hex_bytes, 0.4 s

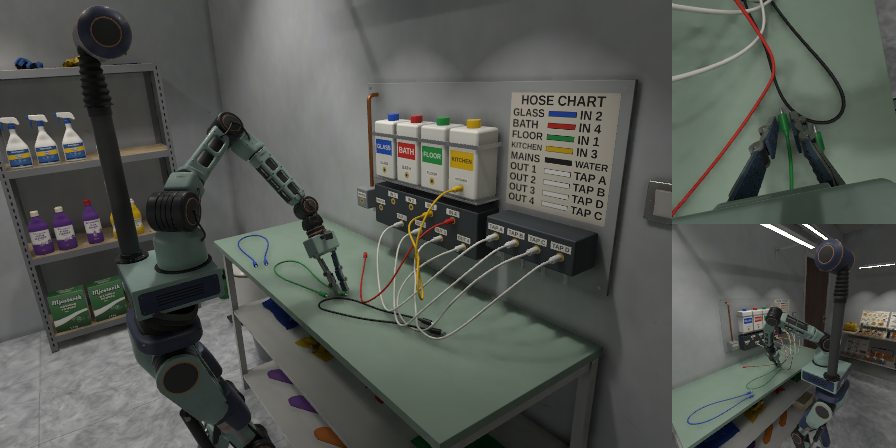R -30 672 1360, 34 87 -35, -72 0 -70, 23. Base. Camera 700, -2 32 95, 100 6 0

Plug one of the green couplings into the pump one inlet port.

8008008007F8806806E86800800800
